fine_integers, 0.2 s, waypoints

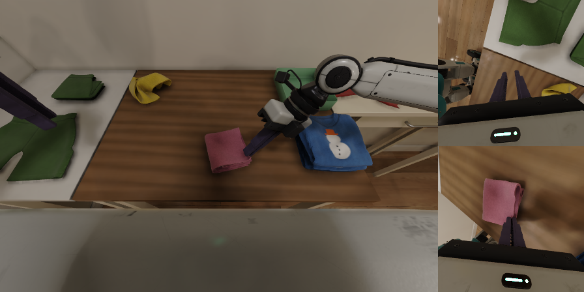R 358 -92 37, -14 48 -87, 23 -84 -50, 3. L 363 391 174, 4 0 -100, 87 50 3, 22. Base. Head 0 58. Camera 139 0 422, 53 0 -85, 0 -100 0
35841,-9160,3711,-26012,-3583,1040,313,36313,39122,17404,15612,26917,338,2226,0,0,0,16,10178

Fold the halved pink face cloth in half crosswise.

35782,-9160,3605,-26014,-3588,1038,813,36313,39124,17401,15611,26918,338,2226,-1,3,1,18,10177
